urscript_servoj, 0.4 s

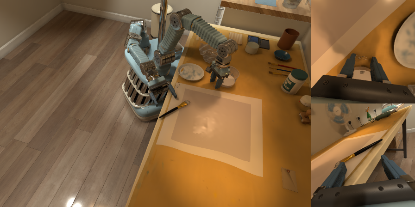R joints -54 90 63 36 113 -14 11, 297 615 757, 4 99 -16, 97 -8 -22, 94. L joints 91 -6 -9 82 2 84 75, 0 637 770, -1 -1 -100, -10 -100 1, 41. Torso joints 229. Camera 734 1226 1580, -35 -56 -75, -88 47 5
servoj([-0.9425, 1.5685, 1.1025, 0.6252, 1.9786, -0.2469, 0.1855]) # right
rq_move(0) # right
servoj([1.5851, -0.1045, -0.1550, 1.4354, 0.0284, 1.4651, 1.3084]) # left
rq_move(143) # left
set_torso([0.229])

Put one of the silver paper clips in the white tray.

servoj([-0.9456, 1.5701, 1.0988, 0.6216, 1.9752, -0.2588, 0.1766]) # right
servoj([1.5845, -0.0865, -0.1559, 1.4316, 0.0192, 1.4574, 1.3191]) # left
